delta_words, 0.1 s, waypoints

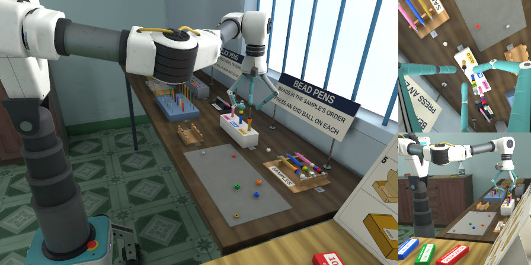R 177 393 902, 0 100 0, -78 0 63, 41, tips 0 -27 167, 23 13 167, -23 14 167. Base. Camera 506, 0 46 89, 100 0 0

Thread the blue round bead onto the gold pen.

R left 2 up 36 near 32 tipaway 0 open 2t500499500i501501500m499501500 B500501500
